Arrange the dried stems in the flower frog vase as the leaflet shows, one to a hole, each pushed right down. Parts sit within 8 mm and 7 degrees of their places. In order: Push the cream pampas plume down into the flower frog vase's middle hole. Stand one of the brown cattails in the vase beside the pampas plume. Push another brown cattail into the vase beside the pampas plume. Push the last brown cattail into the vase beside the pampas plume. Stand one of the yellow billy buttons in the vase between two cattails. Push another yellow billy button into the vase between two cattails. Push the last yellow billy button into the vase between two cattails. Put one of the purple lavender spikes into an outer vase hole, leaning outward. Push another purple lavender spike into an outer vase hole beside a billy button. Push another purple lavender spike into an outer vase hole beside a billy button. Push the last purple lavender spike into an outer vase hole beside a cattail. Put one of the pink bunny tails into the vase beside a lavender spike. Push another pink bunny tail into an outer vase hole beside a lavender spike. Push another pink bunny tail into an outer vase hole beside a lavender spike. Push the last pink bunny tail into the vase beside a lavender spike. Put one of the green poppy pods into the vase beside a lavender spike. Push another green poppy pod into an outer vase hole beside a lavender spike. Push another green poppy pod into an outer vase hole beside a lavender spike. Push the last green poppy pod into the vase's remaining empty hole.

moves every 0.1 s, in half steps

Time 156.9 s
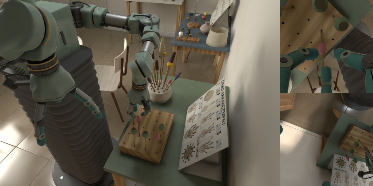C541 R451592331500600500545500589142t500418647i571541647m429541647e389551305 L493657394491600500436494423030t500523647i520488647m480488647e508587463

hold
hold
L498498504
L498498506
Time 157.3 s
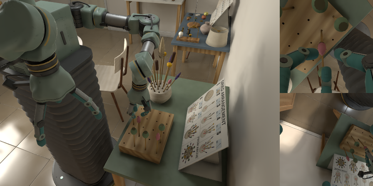C541 R451592331500600500545500589142t500418647i571541647m429541647e388551305 L493658394491600500436494423030t500523647i520488647m480488647e508587463

hold
L499498506
hold
hold
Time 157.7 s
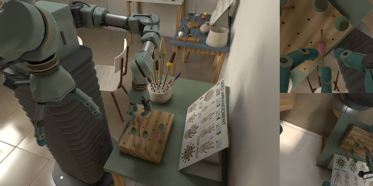C541 R451592331500600500545500589142t500418647i571541647m429541647e389551305 L493658394491600500436494423030t500523647i520488647m480488647e508587463

hold
L500520504
L502544505t500497500i498502500m503502500
L502558505t500496499i495503498m505503498
L502554505t500498500i498501500m503501500
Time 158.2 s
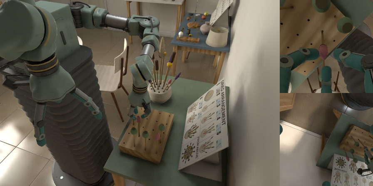C541 R451592331500600500545500589142t500418647i571541647m429541647e389551305 L494663394490600500437494423025t500521647i518490646m482490646e507590463

L502536505t500496499i495503498m505503498
Lt500500501i501500501m499500501
hold
L498500504t500497500i498501501m502501501
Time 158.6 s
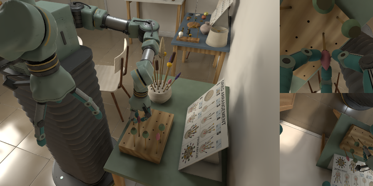C541 R451592331500600500545500589142t500418647i571541647m429541647e389551305 L494668395491600500436494423022t500519647i516491646m484491646e507593463

Lt500494500i496502501
Li495502500m504502500
Lt500495500i495503500m505502500
Lt500499500m505502500
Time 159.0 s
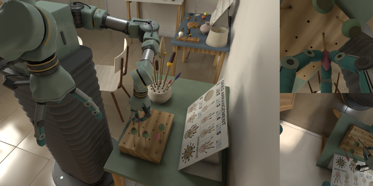C541 R451592331500600500545500589142t500418647i571541647m429541647e388551305 L494668395491600500436494423013t500514647i513493648m487492647e507593463

Lt500497498i495503497m504502498
Lt500492496i490506494m509505494
Lt500487493i485508490m514508490
Li484508491
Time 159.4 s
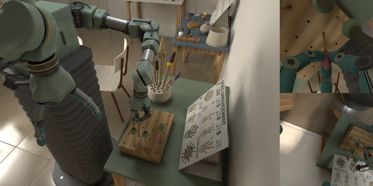C541 R451592331500600500545500589142t500418647i571541647m429541647e389551305 L494668395491600500436494423011t500513646i512494646m488493646e507593463

Li485508491m514508492
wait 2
L497466503
L497436501
L496410500
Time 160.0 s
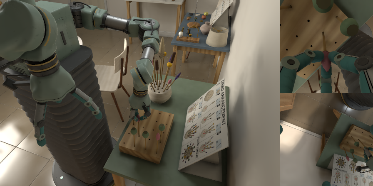C541 R451592331500600500545500589142t500418647i571541647m429541647e389551305 L494664395491600500437494423011t500513646i512494646m488493646e507591464

L495406502
L496418509500502500500
L497436523501504498500
L501456553503508493500
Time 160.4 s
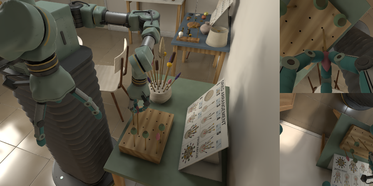C541 R451592331500600500545500589142t500418647i571541647m429541647e388551305 L493651395491600500436494424011t500513646i512494646m488493646e508582465

L503468586507510490500
L502476612508514486500
L500480628508514486500
L498482636511518485500
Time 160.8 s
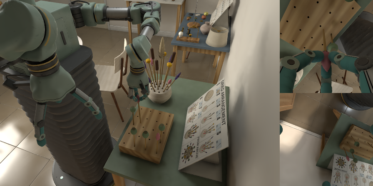C541 R451592331500600500545500589142t500418647i571541647m429541647e389551305 L494647410498600504431501428011t500513646i512494646m488493646e510576476

L495482639512518483500
L494484641515520485500m514509492
L493484638515522485500
L498486638517524486500
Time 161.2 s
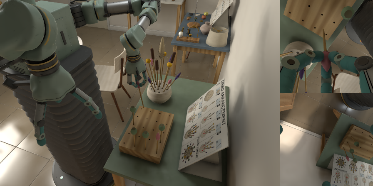C541 R451592331500600500545500589142t500418647i571541647m429541647e388551304 L494645433508599510424513436011t500513646i512494646m488493646e510570492

L502490638519526486500
L508496634521524487500
L516502626520522489500
L519506604517518492500
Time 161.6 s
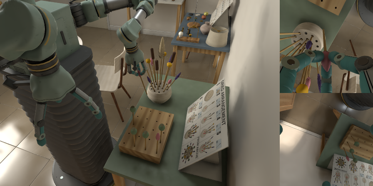C541 R451592331500600500545500589142t500418647i571541647m429541647e389551304 L496644455517597519417524449011t500513646i512494646m488493646e508564506

L521508578511514494500
L515506548
L507504525505504498500
hold
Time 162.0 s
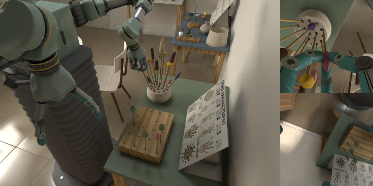C541 R451592332500600500545500589142t500418647i571541647m429541647e389551305 L499645465521595522415529456011t500513646i512494646m488493646e505563514

hold
hold
hold
L506502502
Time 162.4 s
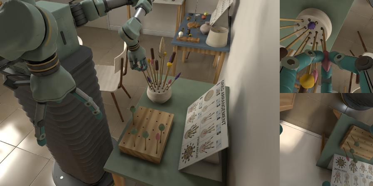C541 R451592331499600500545500589142t500418647i571541647m429541647e389551305 L499645465521595523415530456011t500513646i512494646m488493646e505563514

L510508502
L512512503
L505514504
L492516508
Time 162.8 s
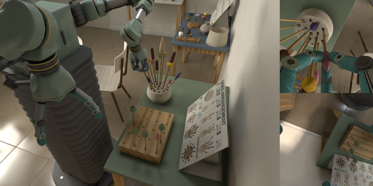C541 R451592331500600500545500589142t500418647i571541647m429541647e389551305 L500647465521595523415530456011t500513646i512494646m488493646e505564514

L480520511498500499500
L479526513
L487536514
L503548514
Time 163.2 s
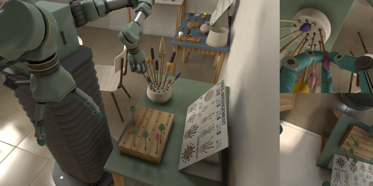C541 R451592331500600500545500589142t500418647i571541647m429541647e389551305 L498651467522595522415530456011t500513646i511494646m487493646e506568515

L513554514
L513542510
L508524506
Li486507492m514509491
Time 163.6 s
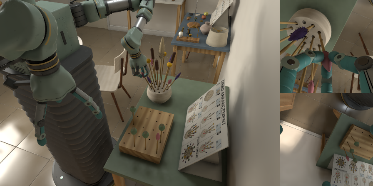C541 R451592331499600500545500589142t500418647i571541647m429541647e389551305 L500659468521595522415530456011t500513646i511494646m487493646e506572516

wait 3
Lt500494498i493504497m508505496
Lt500499500i499500500m501500500
Lt500501500i501499500m499499500
Lt500502499i502498500m498498500
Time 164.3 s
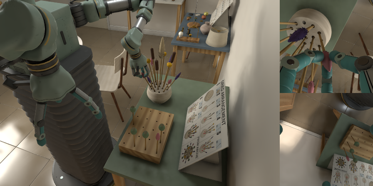C541 R451592331500600500545500589142t500418647i571541647m429541647e389551305 L500659468522595522415530456013t500514647i512493646m486493647e506572516

Lt500504499i503498499m497498499
Li503498500m497498500
Lt500503500i503498500
Lt500502500m499499500
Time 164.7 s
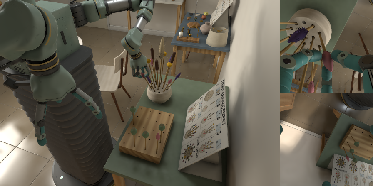C541 R451592331499600500545500589142t500418647i571541647m429541647e389551305 L500659468521595522415529456020t500518646i515491646m483491646e506572516

L490482498t500505500i505498500m497498500
L481456494
L473436486i503498501
L471430477497498501500
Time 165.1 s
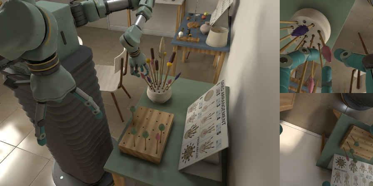C541 R451592332499600500545500589142t500418647i571541647m429541647e389551305 L498654467521595522415529456028t500523646i519489646m480489646e506569515

L476438455497496503500
L485450424494494504500m500499500
L496468396493492506500
L506484374491490507500
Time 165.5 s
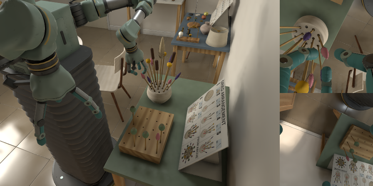C541 R451592332500600500545500589142t500418647i571541647m429541647e389551305 L496646457519596520416527453030t500523646i520488647m480489646e508565507

L514498365491490507500
L521506359489492506500
L523512360489492506500
L527516361489492506500e504538393
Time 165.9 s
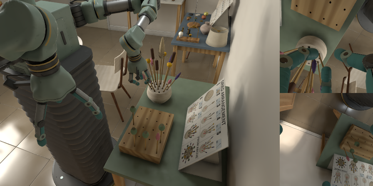C541 R451592331499600500545500589142t500418647i571541647m429541647e389551305 L499646434515598516418521447030t500523646i520488647m480488646e510567489

L528518364489492506500
L530520363487492505500
L532520364487492505500
L532522364485492504500
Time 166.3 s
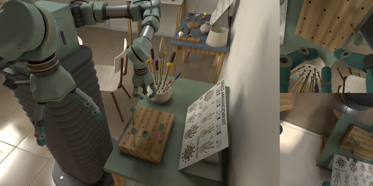C541 R451592331500600500545500589142t500418647i571541647m429541647e388551304 L504650412510599511420515442030t500523646i520488647m480488646e510573472

L533522366485494504500
L533522366484494506500
L532522368484494506500
L532520370484492506500
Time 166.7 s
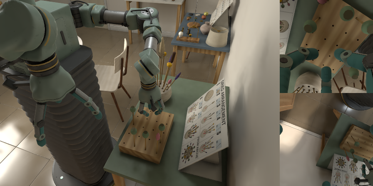C541 R451592331500600500545500589142t500418647i571541647m429541647e388551304 L509654389506600504422507438030t500523646i520488647m480488646e506579456

L526518383487494505500
L522514403490494504500
L515510435
L509504465494498499500
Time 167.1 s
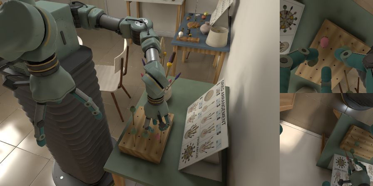C541 R451592331500600500545500589142t500418647i571541647m429541647e389551304 L513657372503600499424501435030t500523646i520488647m480488646e499584441

hold
hold
hold
L498498504500500500500
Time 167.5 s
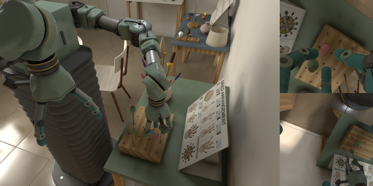C541 R451592331500600500545500589142t500418647i571541647m429541647e389551305 L514657370503600497424500435030t500523646i520488647m480488646e498585440

hold
hold
L498522504
L501544507t500497501i498502500m502502501
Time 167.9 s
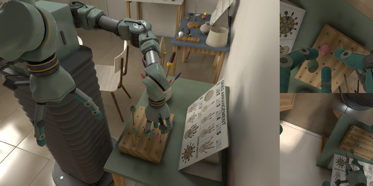C541 R451592331500600500545500589142t500418647i571541647m429541647e389551304 L514658369503600497424501435030t500523646i520488647m480488646e498585440

L501558507t500498499i496503498m503502499
L501554507t500498500i498502500m502501500
L499536506t500497499i495503498m505502498
Lt500493498i491505496m509505496
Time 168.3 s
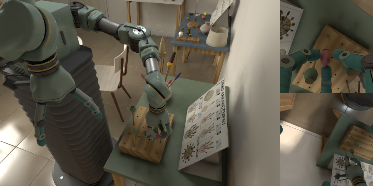C541 R451592331500600500545500589142t500418647i571541647m429541647e389551305 L514667370503600497424501435023t500520646i517491646m483490646e497591439

L498504504t500499500i498501499m502501499
L498500504t500497499i495503498m505503498
Lt500499502i501499503m495497503
hold
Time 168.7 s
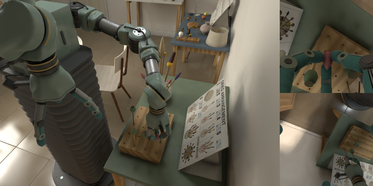C541 R451592331500600500545500589142t500418647i571541647m429541647e389551304 L515668370503600497424501435013t500517645i512493644m488493644e497592439

Lt500502500i502499501m498499501
Lt500495498i494503497m508505497
Lt500491496i488507494m514508494
Lt500497501i498501501m502501501
